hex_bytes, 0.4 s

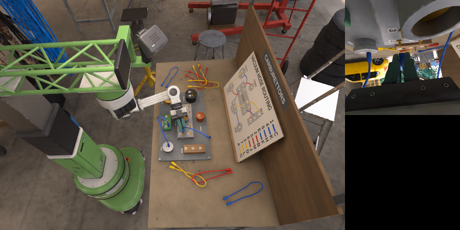R -7 1030 573, 22 59 -78, 96 0 27, 12. Base. Camera 1125, -5 84 55, 100 7 0

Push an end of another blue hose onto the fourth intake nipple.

82A80081F800800800FF2800800800
